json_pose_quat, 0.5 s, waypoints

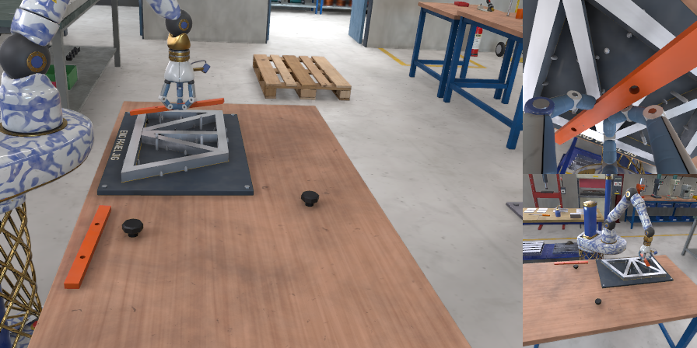R 463 -120 91, 0 -1 -100, -75 -66 0, 18, tips 0 -30 134, -1 7 130, -12 7 129. Base. Camera -687 -1162 604, 76 49 -42, 56 -82 6
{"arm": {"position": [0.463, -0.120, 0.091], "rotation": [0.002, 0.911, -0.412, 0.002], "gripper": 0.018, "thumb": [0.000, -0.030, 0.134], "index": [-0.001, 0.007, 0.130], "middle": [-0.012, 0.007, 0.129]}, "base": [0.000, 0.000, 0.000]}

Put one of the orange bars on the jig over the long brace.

{"arm": {"position": [0.482, -0.094, 0.084], "rotation": [-0.002, 0.911, -0.412, 0.002], "gripper": 0.003, "thumb": [0.000, -0.008, 0.119], "index": [-0.018, -0.011, 0.106], "middle": [0.007, -0.004, 0.112]}}
